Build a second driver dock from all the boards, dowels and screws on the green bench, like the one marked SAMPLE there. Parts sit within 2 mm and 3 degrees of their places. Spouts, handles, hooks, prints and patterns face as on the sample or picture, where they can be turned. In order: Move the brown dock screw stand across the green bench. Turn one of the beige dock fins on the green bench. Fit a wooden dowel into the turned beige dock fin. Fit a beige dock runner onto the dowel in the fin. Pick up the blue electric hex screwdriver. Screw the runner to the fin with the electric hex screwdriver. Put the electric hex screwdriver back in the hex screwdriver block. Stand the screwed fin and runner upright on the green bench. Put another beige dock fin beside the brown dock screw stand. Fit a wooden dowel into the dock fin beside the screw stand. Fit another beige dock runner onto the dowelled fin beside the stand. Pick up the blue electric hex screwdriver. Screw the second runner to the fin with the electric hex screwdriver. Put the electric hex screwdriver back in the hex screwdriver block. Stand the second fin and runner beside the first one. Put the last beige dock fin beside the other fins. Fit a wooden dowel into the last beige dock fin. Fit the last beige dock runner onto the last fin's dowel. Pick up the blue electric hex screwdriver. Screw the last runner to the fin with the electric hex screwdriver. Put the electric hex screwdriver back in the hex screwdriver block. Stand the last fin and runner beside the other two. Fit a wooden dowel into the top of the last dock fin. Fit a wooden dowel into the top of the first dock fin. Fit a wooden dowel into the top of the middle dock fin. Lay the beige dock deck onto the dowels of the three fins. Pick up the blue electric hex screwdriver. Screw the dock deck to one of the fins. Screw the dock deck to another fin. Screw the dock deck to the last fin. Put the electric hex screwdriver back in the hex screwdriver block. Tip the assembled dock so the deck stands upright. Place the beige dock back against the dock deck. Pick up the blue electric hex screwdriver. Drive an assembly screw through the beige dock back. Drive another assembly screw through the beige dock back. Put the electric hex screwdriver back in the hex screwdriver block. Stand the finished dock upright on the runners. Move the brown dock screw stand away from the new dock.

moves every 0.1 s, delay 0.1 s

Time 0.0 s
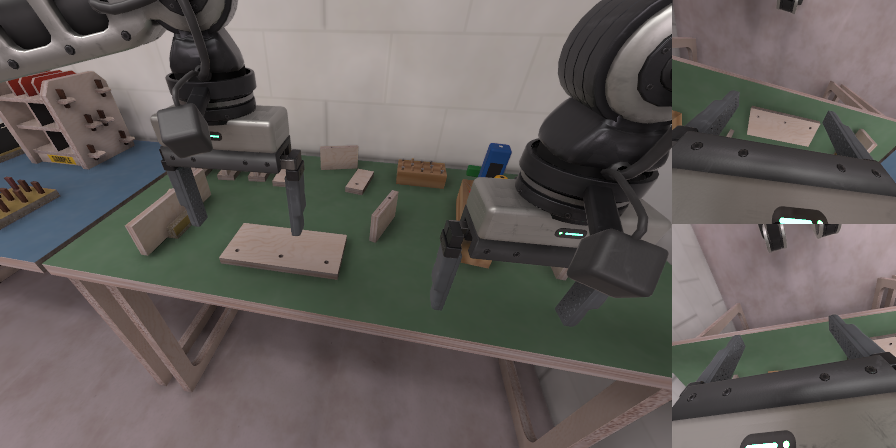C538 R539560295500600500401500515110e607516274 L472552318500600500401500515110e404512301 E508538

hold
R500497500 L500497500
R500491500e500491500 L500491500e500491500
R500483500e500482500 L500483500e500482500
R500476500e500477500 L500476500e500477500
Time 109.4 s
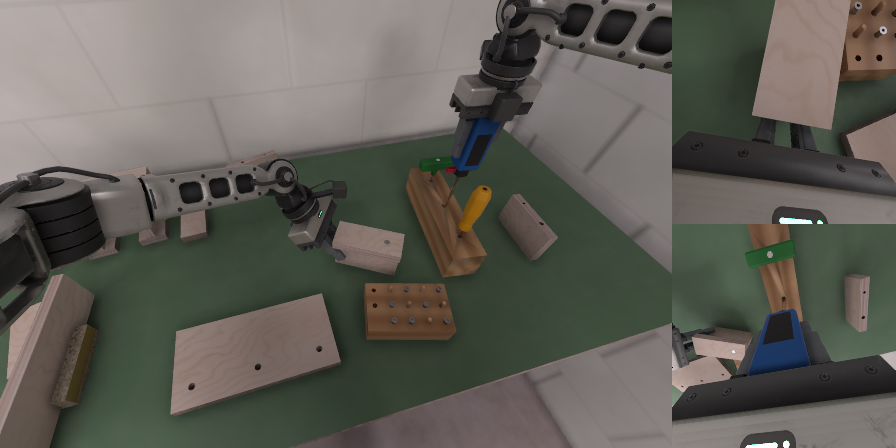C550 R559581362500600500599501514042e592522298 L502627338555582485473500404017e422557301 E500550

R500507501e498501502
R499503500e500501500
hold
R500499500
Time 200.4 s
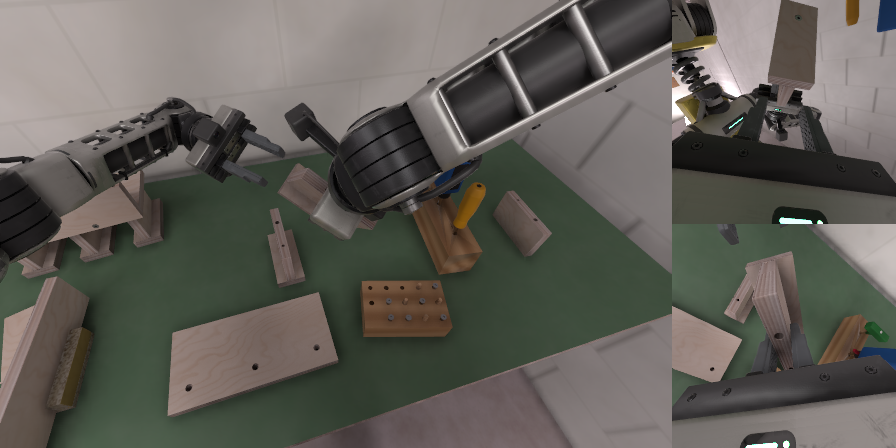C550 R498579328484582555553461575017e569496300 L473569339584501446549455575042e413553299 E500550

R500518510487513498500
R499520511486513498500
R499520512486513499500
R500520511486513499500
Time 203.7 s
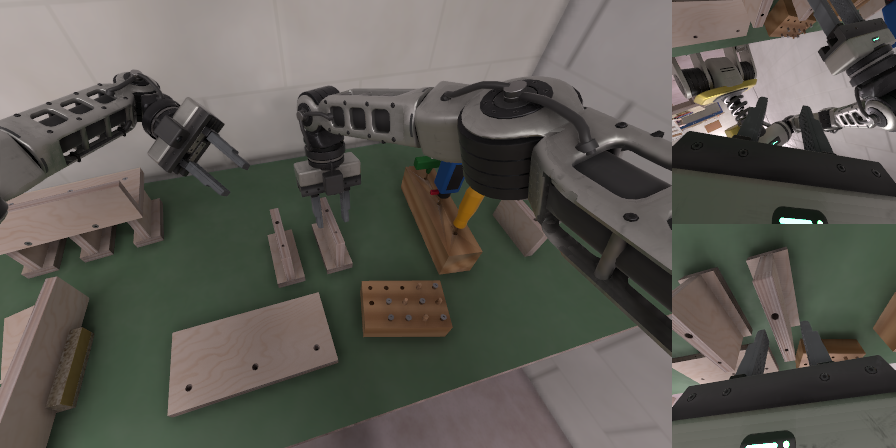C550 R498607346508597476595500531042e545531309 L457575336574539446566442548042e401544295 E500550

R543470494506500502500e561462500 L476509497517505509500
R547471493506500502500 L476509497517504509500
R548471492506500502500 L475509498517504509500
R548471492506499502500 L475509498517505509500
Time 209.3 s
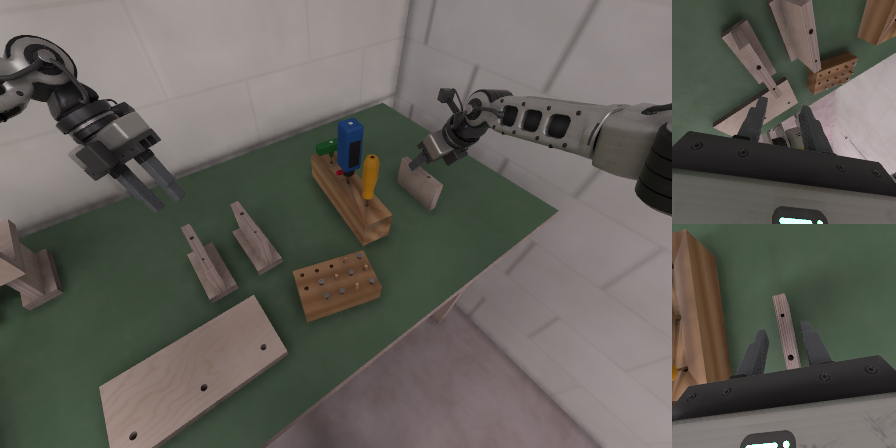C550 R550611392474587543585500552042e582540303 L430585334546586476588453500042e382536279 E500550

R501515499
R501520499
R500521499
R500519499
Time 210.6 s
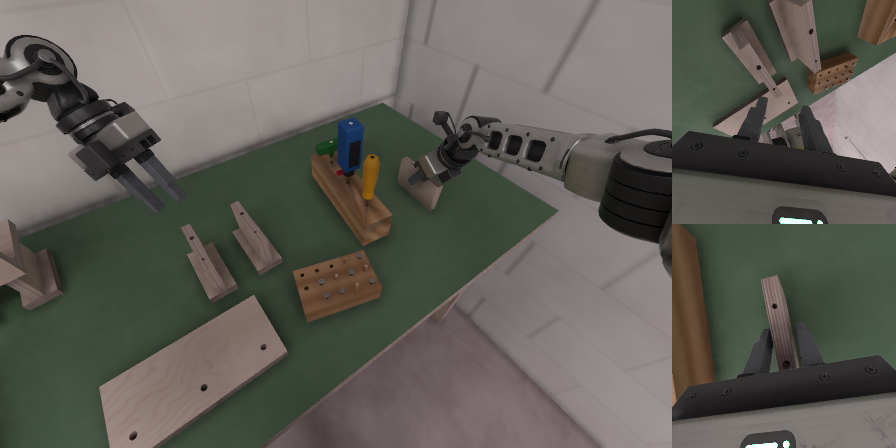C550 R550622392474587543585500552017e578547303 L430585334546586476588453500042e382536279 E500550

hold
hold
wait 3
R500497500
R500493500
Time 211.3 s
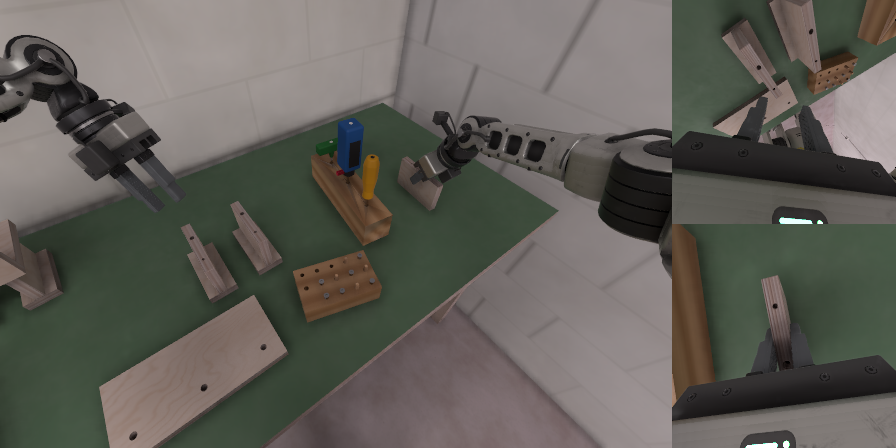C550 R550622392474587542585500552017e578547303 L430585334546586476588453500042e382536279 E500550

R501484498
R503474492
R506465484
R510462473
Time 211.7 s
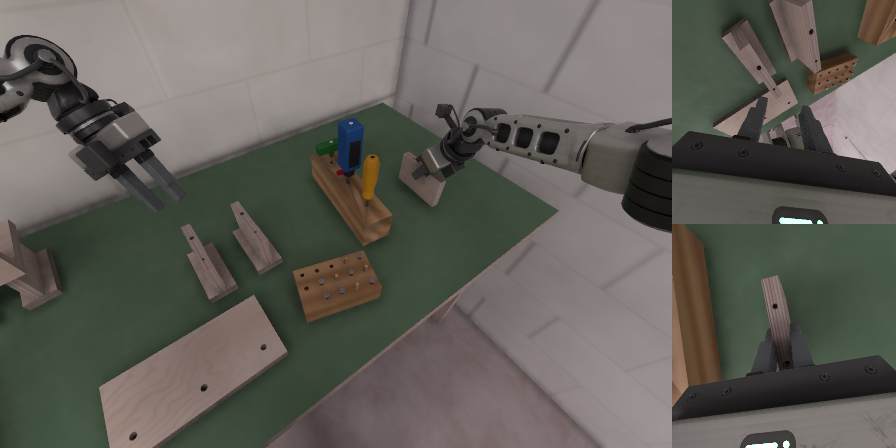C550 R551612388474587543585500552017e587539301 L430585334546586476588453500042e382536279 E500550

R513461465
R514460461e541465472 Le500500500
R514460460
R514460460
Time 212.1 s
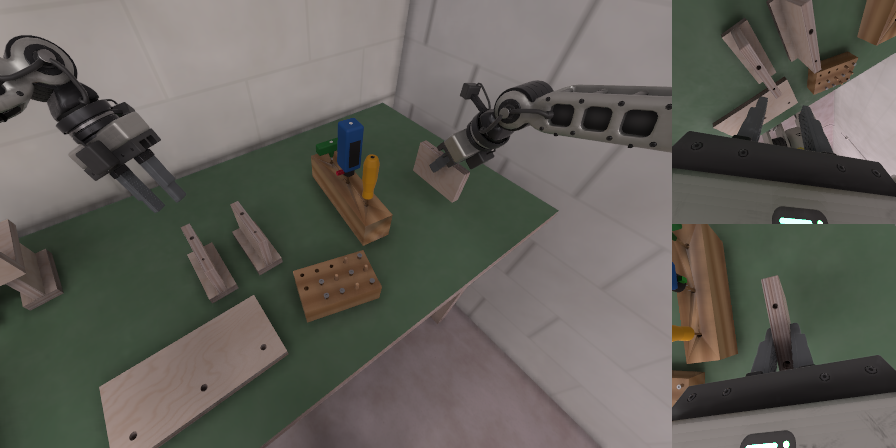C550 R556597375474586543585500552017e605525289 L430585334546586476588453500042e382536279 E500550

R514461460
R514460460
R514460461
R514460461
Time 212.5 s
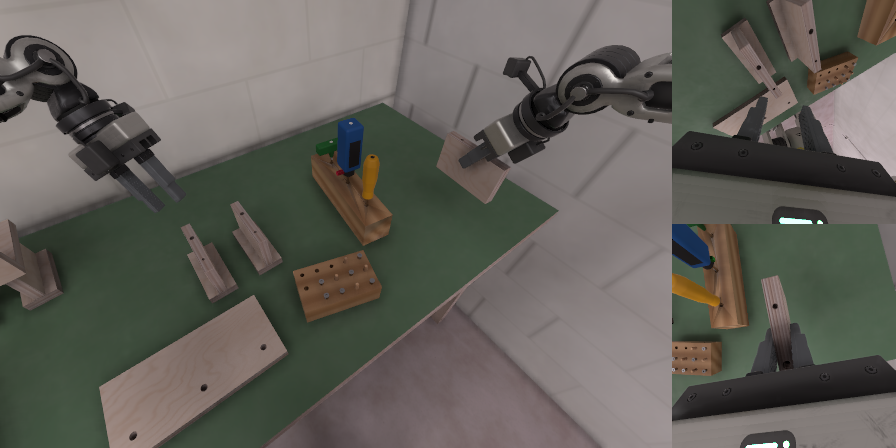C550 R562581358474586543585500552017e617519273 L430585334546586476588453500042e382536279 E500550

R514461462
R514462463
R512468469
R508478479
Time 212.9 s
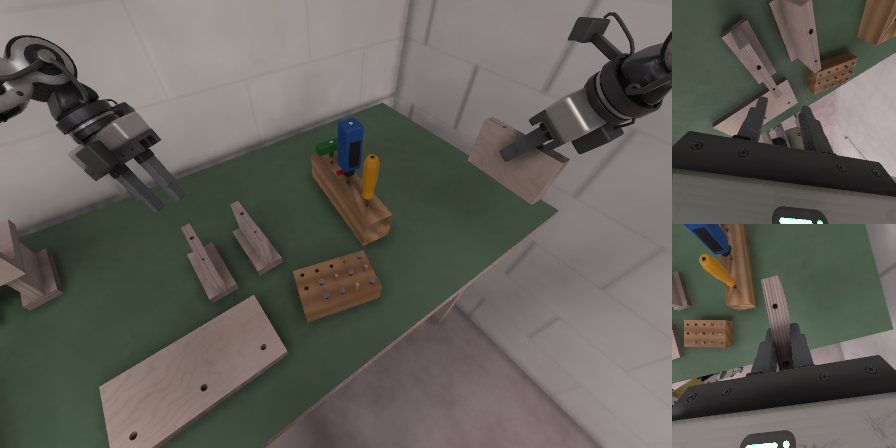C550 R568565342474586543585500552017e624519258 L430585334546586476588453500042e382536279 E500550

R504488489
R502494496
hold
hold
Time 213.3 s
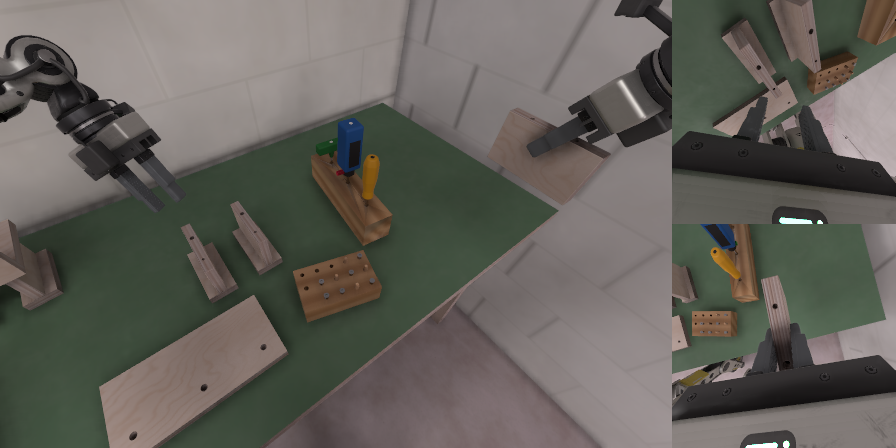C550 R570560338474587542585500552017e625519255 L430585334546586476588453500042e382536279 E500550

hold
hold
L500500500502501501500
L499500501505501502500
L499501502509502505500
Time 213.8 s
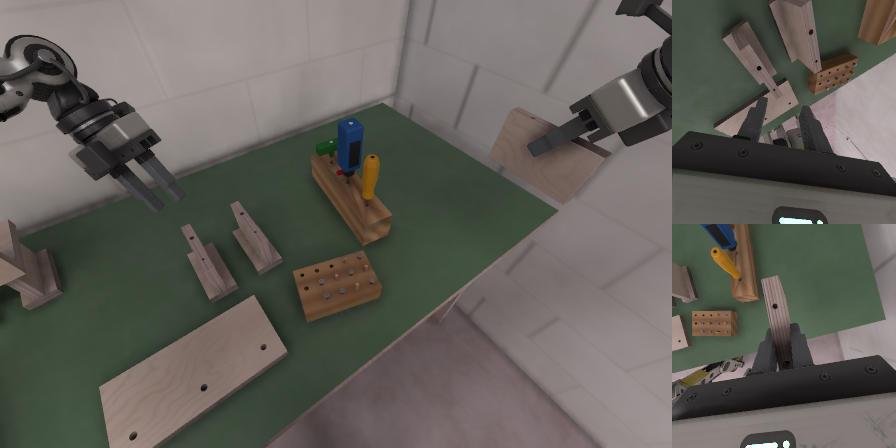C550 R570560338474587542585500552017e625519255 L430585334544587479589454498042e382536278 E500550

L498501502512503507500
L498501502515504508500
L498501503517505508500
L498501503516505508500
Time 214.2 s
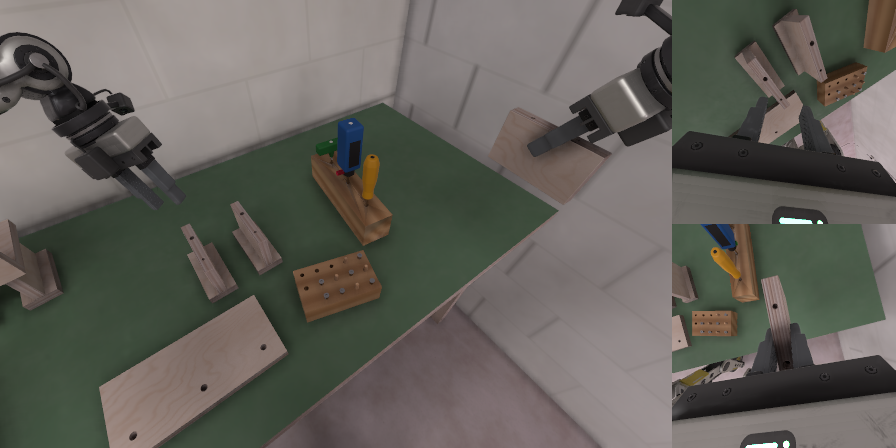C550 R570560338474587542585500552017e625519255 L429585335533594496593466484042e379535273 E500550

L498500503514504507500
R500500500 L499500503510503505500
L500500502507502504500
hold
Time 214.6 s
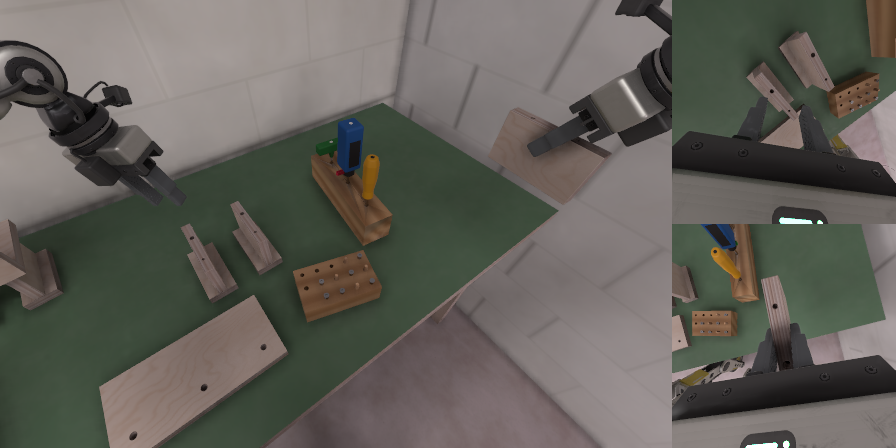C550 R570560338474587542585500552017e625519255 L429586337525596510594478475042e377534270 E500550

hold
hold
B501500504
B503500517
B505500534
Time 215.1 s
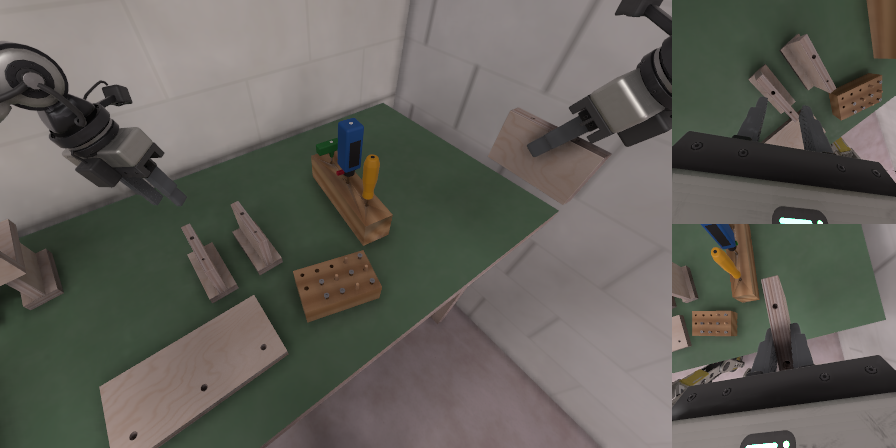C550 R570560338474587543585500552017e625519257 L429585337525596510594478475042e376534269 E500550

R498500501 L498501500 B507500550
B509501561
L498500499 B510501567
B510501567
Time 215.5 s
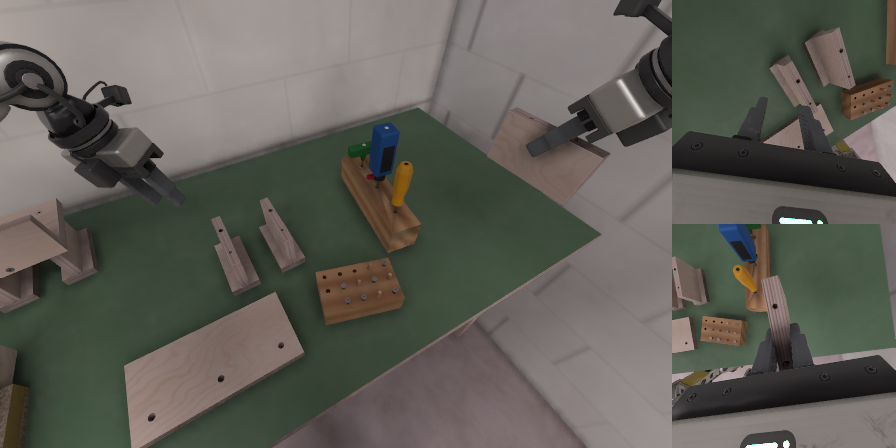C550 R569560338474587542585500552017e624519259 L428586336525596510594478475042e375534267 E500550

R499499500 B509500562
L501500500 B508500552
B506500537
R502500499 B503500519
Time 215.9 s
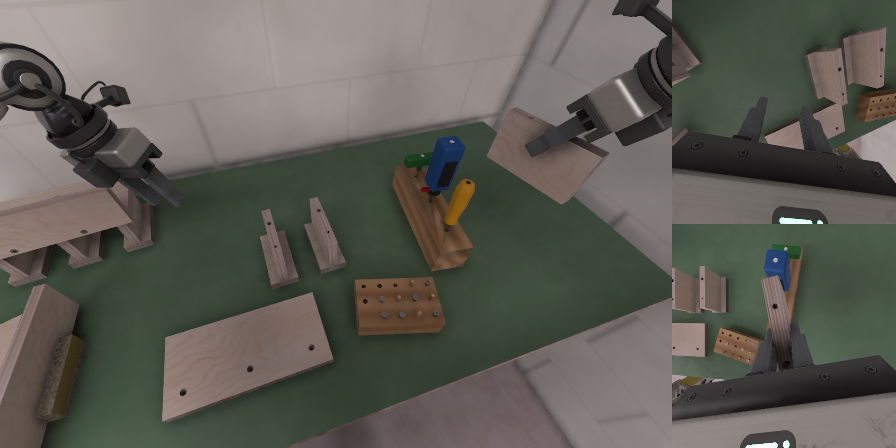C550 R569560338474587542585500552017e625519257 L428586336525596510594478475042e376534268 E500550

L501500500
L502499500
hold
hold
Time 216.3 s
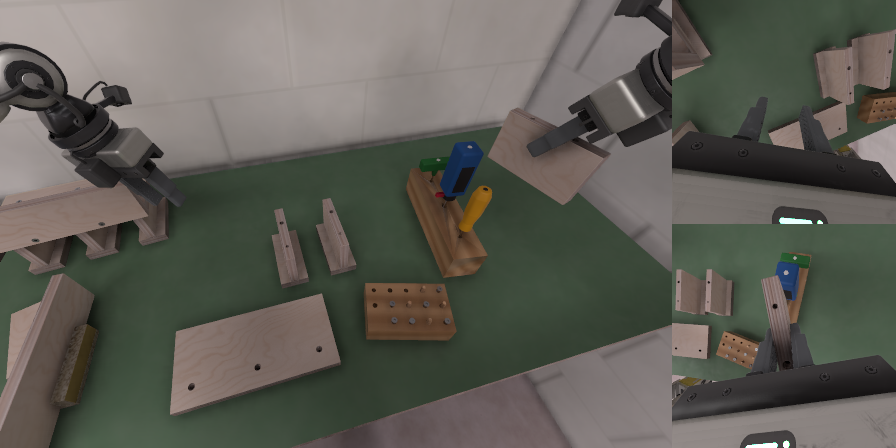C550 R570560338474587543585500552017e625519255 L429586337525596510594478475042e377534270 E500550

hold
hold
R495495502500502500500
R487489506500504500500
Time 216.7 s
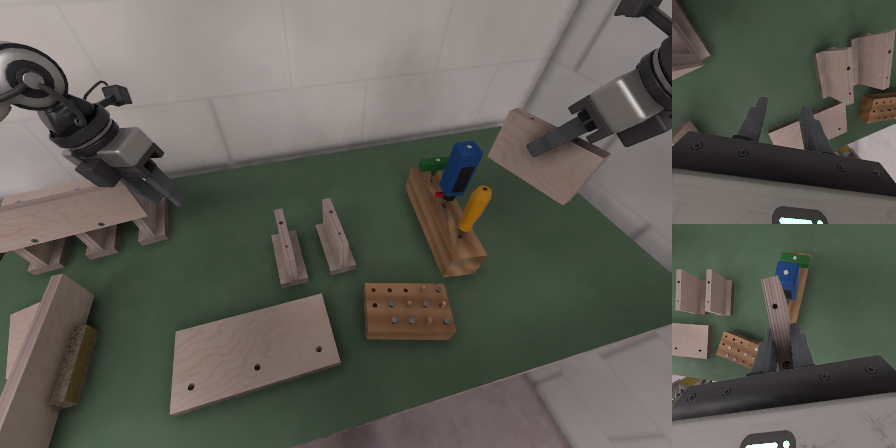C550 R569560338474587543586500551017e625519256 L429585337525596510594478475042e377534270 E500550

R474486512500506500500
R464487517500509500500
R456497520500510500500
R452508521501511500500e471482543
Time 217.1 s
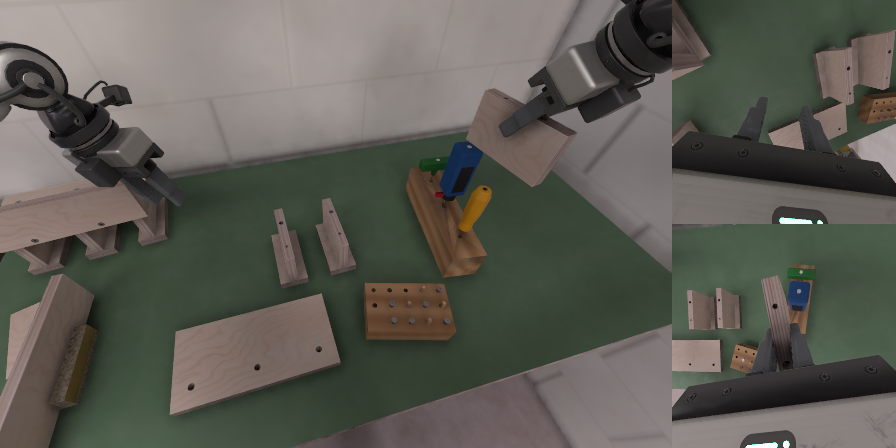C550 R555555345480587545591500541017e618512270 L429586337525596510594478475042e377534270 E500550

R453519521501511500500e467486543
R457526520500511500500e465493541
R461534518500511501500e465502538
R466541516500511501500e465508535
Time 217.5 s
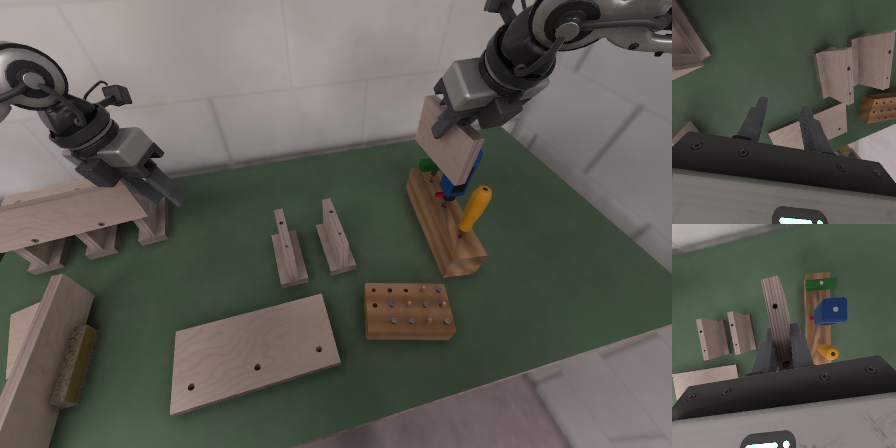C550 R536566353487587548597500526017e603509287 L429585337525596510594478475042e377534270 E500550

R472546513501511500500
R477550511501511500500
R481553509500511500500
R486555507500511500500
